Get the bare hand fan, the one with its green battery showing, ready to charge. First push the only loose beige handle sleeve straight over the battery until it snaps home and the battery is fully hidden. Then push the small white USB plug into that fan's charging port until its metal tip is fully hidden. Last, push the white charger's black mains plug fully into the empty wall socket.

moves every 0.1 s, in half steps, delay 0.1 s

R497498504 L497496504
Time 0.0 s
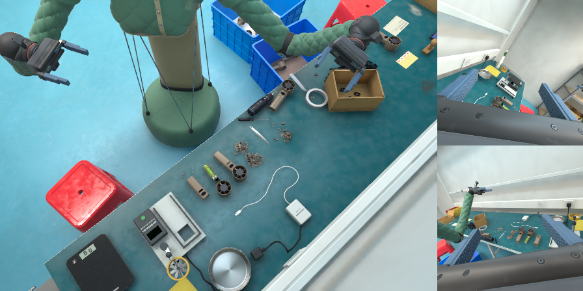C566 R388694400595507469469499405110e284785480 L581697390442507419422466552110e575788507

L497498504
Re504498503 Le496496500
R498500501e507496510 Le492492502
Re508492519 Le488488504
Re508488523 Le485488506
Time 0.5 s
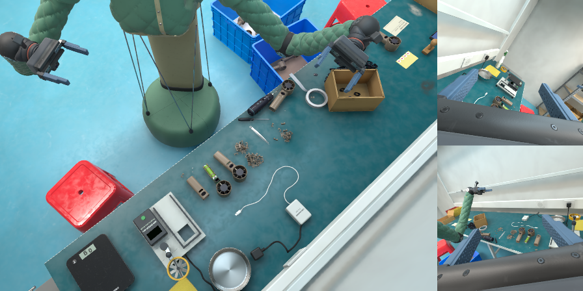C566 R388694399595507469469499405110e284784482 L581697390442507419422466552110e573787507

R497498504e509486525 L498498501e481484508
Re512484530 Le480482509
Re513480532 Le476478511
Re514476534 Le476476511
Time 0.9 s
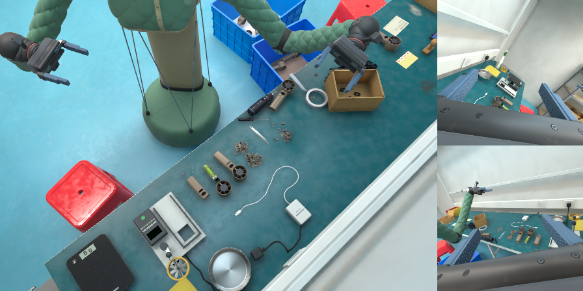C566 R388694400595507469469499405110e286781487 L581697390442507419422466553110e570784509

Re514476534 Le474476511
Re514474535 Le474474511
Re514472534 Le476472511
Re513472532 Le476472511
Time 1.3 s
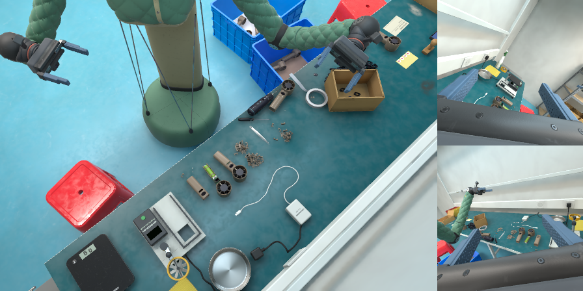C566 R388694400595507469469499405110e289776495 L581697390442507419422466553110e564779512

Re512474530 Le478474510
Re511476526 L497496504e481476508
Re509478520 Le485478506
Re508480514 Le488482504
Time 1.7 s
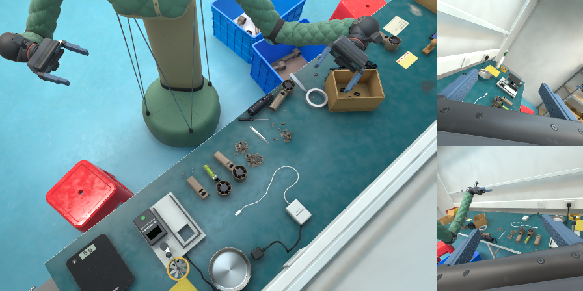C566 R388694400595507469469499405110e291770502 L581697390442507419422466553110e559774514

Re506484511 L498496501e490486503
R496496502 Le494488501
hold
hold
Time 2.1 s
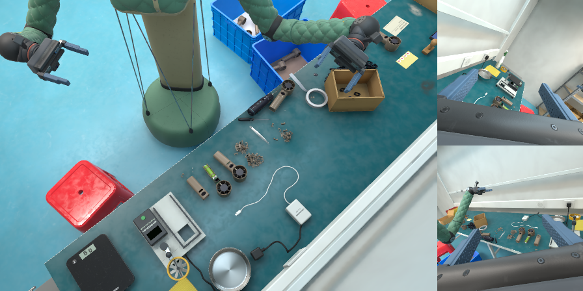C566 R388694400595507469469499405110e292767506 L581697390442507419422466553110e557770516

R499498503
R499496503
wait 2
L496494502
L493494495498502501500
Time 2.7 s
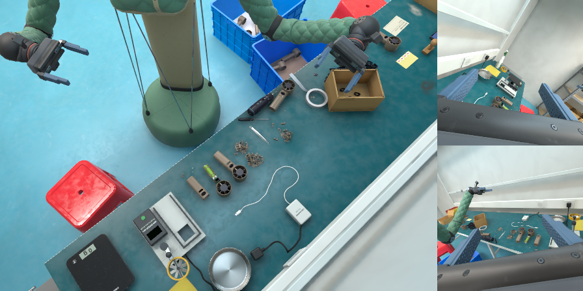C566 R388694400595507469469499405110e292767506 L581697390442507419422466552110e557770516

L486494483496504502500e515492494
L480492467496506502500e528484496
L471492454496508505500e536478494
L463494443495510507500e541472492
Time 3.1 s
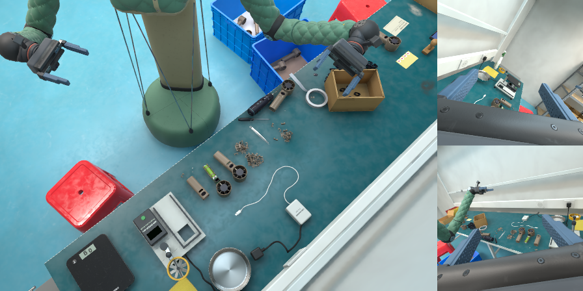C566 R388694400595507469469499405110e292767506 L578696384439505421424466556110e562768515

L455500433495512507500e547468491
L450508427496512509500e554462487
L447518422499510512500e557458488
L443530419502508512500e560452486
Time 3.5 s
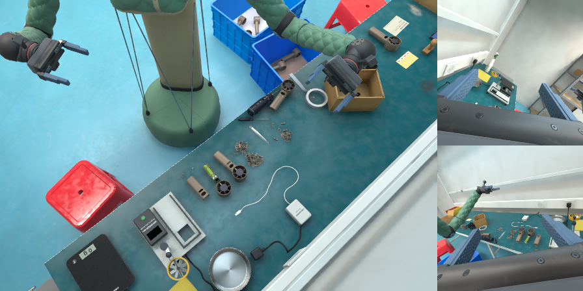C566 R388694400595507469469499405110e292767506 L570697371433499426431464563110e570762513

L442546418505506513500e564446484
L447564422509502513500e564444484
L451580426513498511500e561440483
L460594435515494508500e559438482
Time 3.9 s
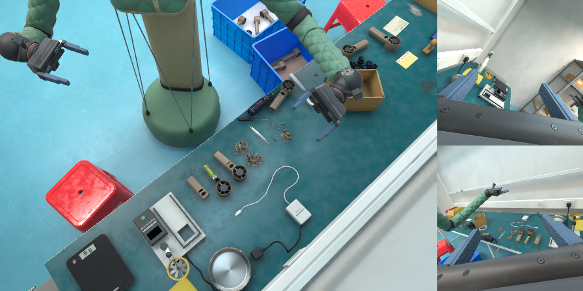C566 R388694400595507469469499405110e292767506 L558707353430495429438455564110e582751510

L469606446519492506500e557438483
L479616457522488502500e554438482
L488618470522486499500e550440482
L499616480521486498500e543442484
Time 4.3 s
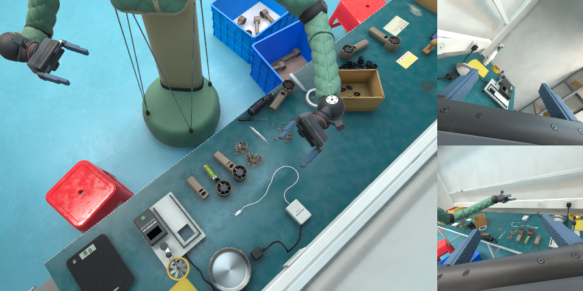C566 R388694400595507469469499405110e292767506 L552729341434501425437444554110e594739507

L507606492520488496500e536448483
L511598499520488494500e533452485
L514580504515490494500e525462487
L513562507512492493500e520470487
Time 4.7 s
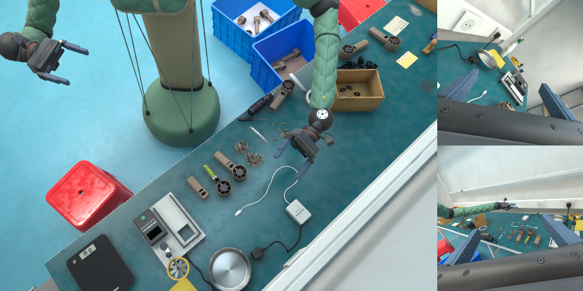C566 R388694400595507469469499405110e292767506 L553753338441514420432438540110e601728505

L508540507509494495500e514478488
L503518505
hold
hold
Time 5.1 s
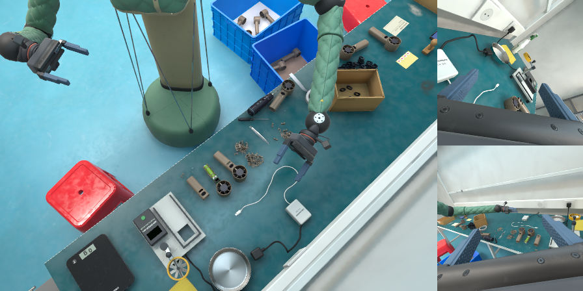C566 R388694400595507469469499405110e292767506 L555763338445520419429438533110e604724505

hold
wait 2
L497492504
L497490504
hold
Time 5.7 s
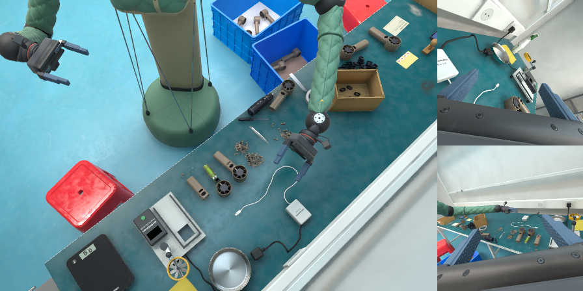C566 R388694400595507469469499405110e292767506 L555763338445521419429438533110e604724505

hold
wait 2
R500498500
R507498496499498498500e500498484
R514498492500496496500e498496476
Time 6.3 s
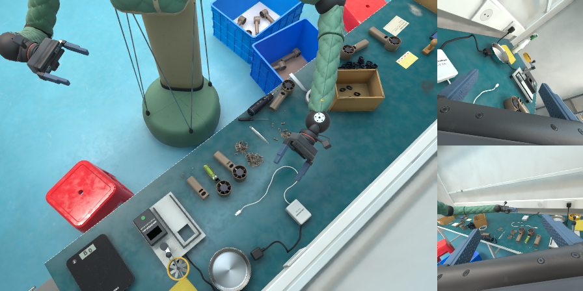C566 R388694399595507469469499405110e292767506 L555763339445521419429438533110e605723505

R518496488500494496500e496494468
R525496484499492494500e494492460
R531498481499492494500e492490456
R535502477501492493500e493488449
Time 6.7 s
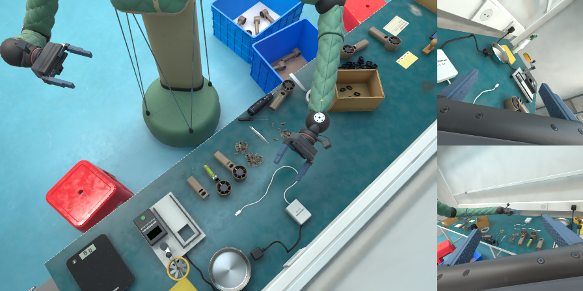C566 R393694396596504474474500404110e291765501 L555763338445521419429438533110e605723505

R540502474501490493500e493486445
R545506469502490492500e490480439
R546508468502490492500e489478438
R547514465502492492500e488476436
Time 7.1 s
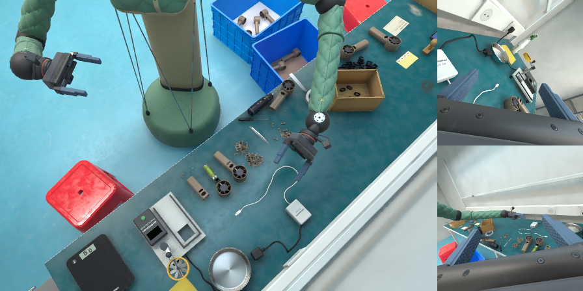C566 R402695390598499480480502402110e289762490 L555763338445521419429438533110e605723505

R548518463503492494500e487470434
R550524462504494495500e488466431
R549532460506496499500e486464432
R547540457509498500500e485460431
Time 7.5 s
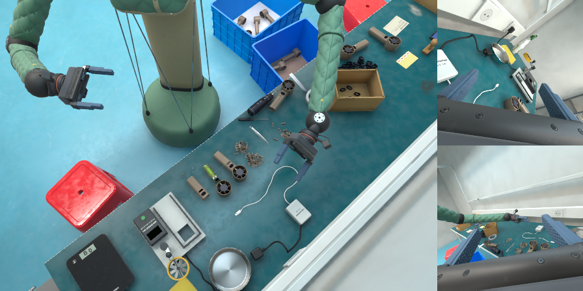C566 R413699382599494486487505401110e286756477 L555763338445521419429438533110e605723505

R544544456507498501500e485456431
R538550457505500502500e486456437
R532556453507504505500e487454439
R523560454508506507500e487452441
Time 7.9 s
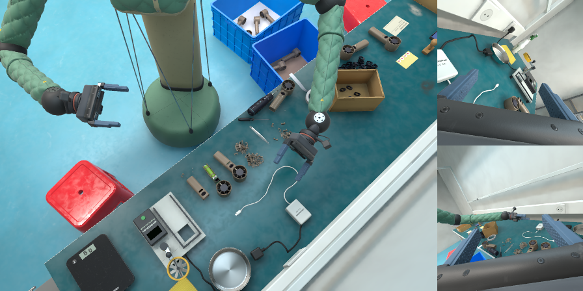C566 R424711370599496487488511401110e282745461 L555763338445521419429438533110e605723505

R517564455506506508500e487452446 L497496504
R509566457507508510500e489454449
R501564456506508511500e489454454
R494566455506510511500e490454456
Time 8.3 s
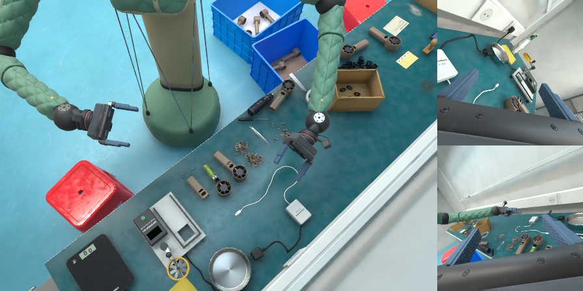C566 R428725360598503482482516403110e278735451 L555763338445521419429438533110e605723505

R490562460504510512500e491456462
R486558465504510512500e493462465
R480548467503508510500e493466470
R479544470501508511500e495468473
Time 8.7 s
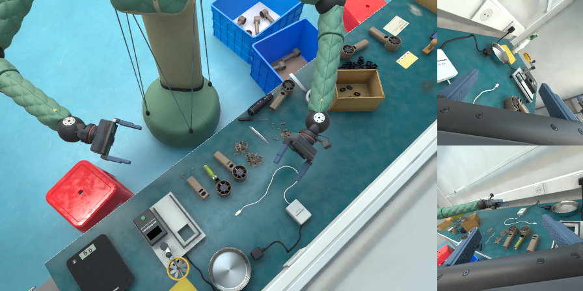C566 R426737352597510477475517405110e276728446 L555763338445521419429438533110e605723505

R481538476501508511500e497472477
R483530482502506508500e499480482
R486520487500504504500e502486483
R491512491499504503500e502490487
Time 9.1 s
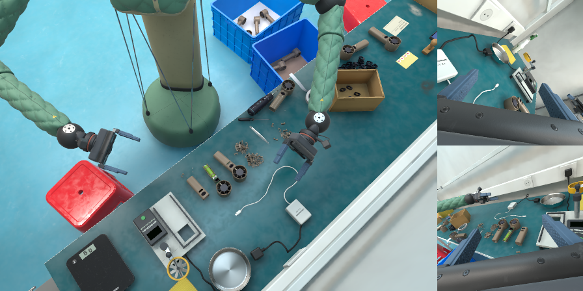C566 R422746346595516472469517406110e274723443 L555763339445521419429438533110e605723505

Re504498491
hold
hold
hold
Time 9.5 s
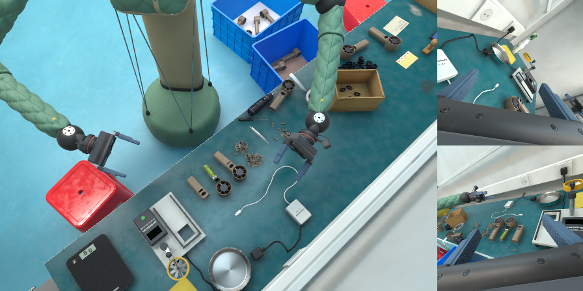C566 R422748345594517470467516407110e274721442 L555763339445521419429438533110e605723505

R496498502
hold
R495496503
hold
hold
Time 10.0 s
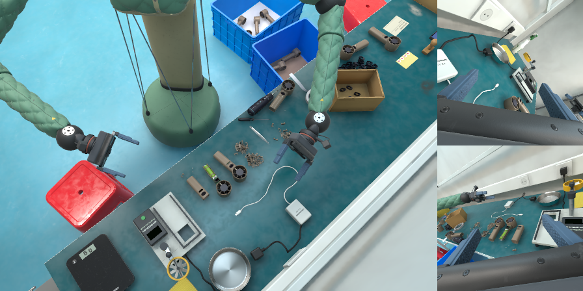C566 R421748345594517470467516407110e274721442 L555763339445521419429438533110e605723505

hold
R517510502501504506460 L477504499503498489470
R534524500503508510460 L455514497506498481500
R536524499503510510460 L454512495507498483500
R528522501502508508500e517462452 L465512498507498487500
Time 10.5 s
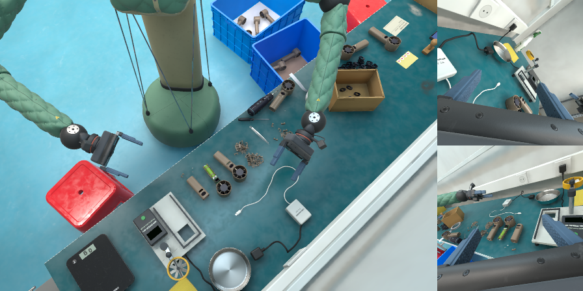C566 R425750345592521468464516408110e274717438 L550764338447526419424443531089e608717501

R522514502502506508467e517460455 L470506500505498488500
R522514504502506508500e520452448 L470506503505500488500
R522514504501506506500e522440440 L469506501505500488500
R522514502501506506500e527440440 L470506500503500489500
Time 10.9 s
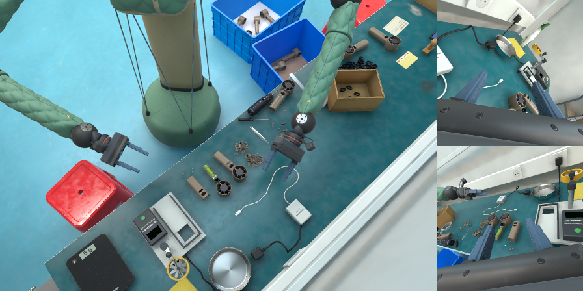C566 R430755344589526463458515410056e277707428 L543767337451534420419448528080e613705492

R518514499501506506500e528448446 L475504500501500490500
R514508501501504506500e525458457 L482502501502500492500
R513506502500504504500e526468463 L485500501503500494500
R511506503500504504500e526474468 L483502502503500494500
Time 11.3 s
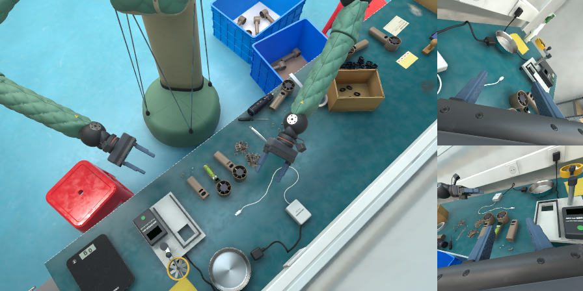C566 R435759344586531459454514413056e282694416 L538769336454539420415454526080e616691480

R511506503500504504500e527478470 L484504504503498494500
R513508502502502504500e527478470 L488502502502498492500
R514508501502502504500e530482470 L485502501502500492500
R512508501500504504500e529486473 L483504502503500494500
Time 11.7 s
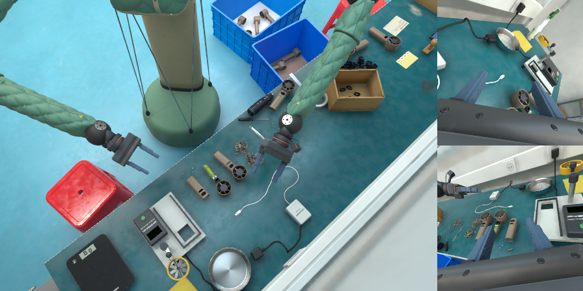C566 R438761344584533458451513414056e286688411 L535770336457543421413458525080e617684473

R513508502500504504500e526490477 L483504502503500494500
R513506502500504504500e528490476 L483504502503500494500
R517512502501506506500e539480468 L477504499502498492500e491504466
R526520502502508508500 L467510497504498486500e486508457
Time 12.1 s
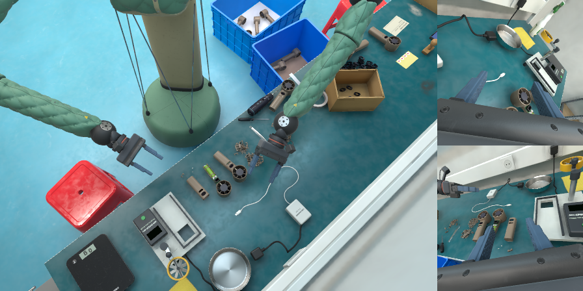C566 R441763344582536455449512415056e290685407 L532771335459546421411461524080e616681469

R534522500503510510500 L458514498507498483500e482510450
R536526499504510512500 L456514499507498483500e481514451
R543532500503512514500 L449518498509498479500e476522447
R557542501502516517500 L429522495512498471500e466532428
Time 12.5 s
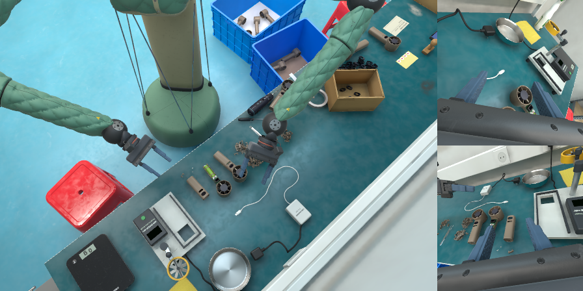C566 R447768343577542451443510419056e302677398 L524775334465553423407470521080e614682462

R564548500503518519500 L421526493512496468500e455534413
R566550501504518520500 L417526493512496467500
R556542499503518519500e624486461 L427520496511496469500
R544532501503514514500e588510478 L440516498510498476500
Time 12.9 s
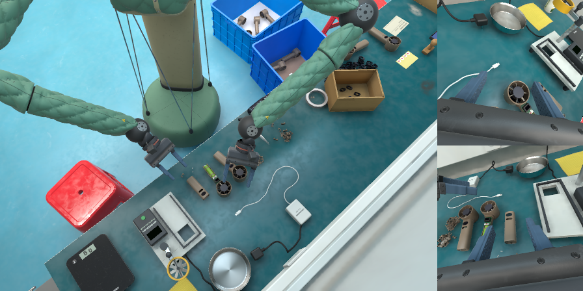C566 R460779343564552444432504426056e327670385 L509781332480565427402489517080e606688446

R525518505503510510500e552520490 L462508500506498486500
R510506506 L480500501
R502498504 L495496503501500497500
hold
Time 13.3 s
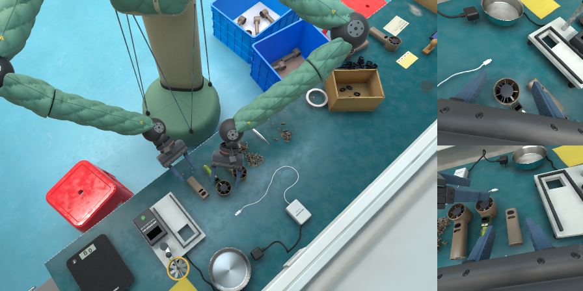C566 R467784343556558440427500432056e339671382 L500783332489571430401500515080e600692437

hold
L500498500
hold
L500500500
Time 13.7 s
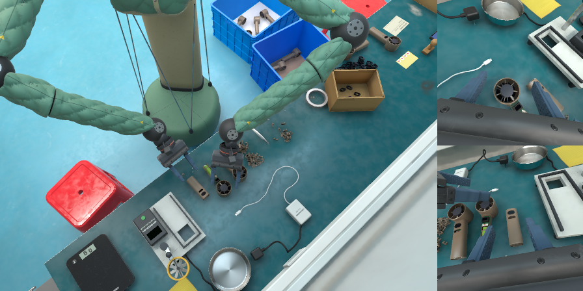C566 R467784343556558440427500432056e339671382 L500783332489571430401501516080e600692437

R499496503
L498498501
hold
hold
R504522495 L496516497
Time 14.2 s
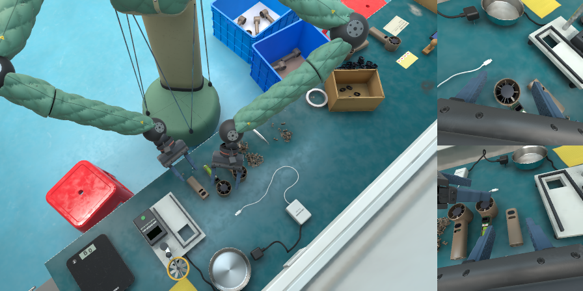C566 R467784343556558440427500432056e339671382 L500784331489571430401501516080e600692437

R509550491 L494538492
R509572488500502500500 L493554490499502503500
R509576488 L494558489
R508566494 L495550496
